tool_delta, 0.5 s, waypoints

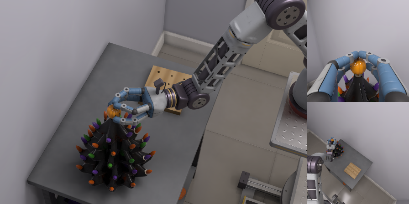R -54 1202 898, -94 -9 -32, -33 0 95, 0, tips 18 -4 144, 18 8 145, -18 27 150, -18 -26 149. Camera 1545, 4 79 61, 100 -4 0

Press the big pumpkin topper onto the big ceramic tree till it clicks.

R493500499t500503499i500493497m500487497r500513497
